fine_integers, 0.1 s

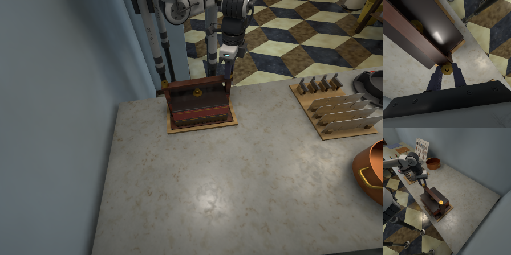R 474 193 200, 0 0 -100, -91 42 0, 25. Base. Camera 998 95 623, -56 -8 -83, 0 100 -9
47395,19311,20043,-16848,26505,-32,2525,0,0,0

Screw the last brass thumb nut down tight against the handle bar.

47413,19400,20043,-9527,29868,61,25,3,6,0
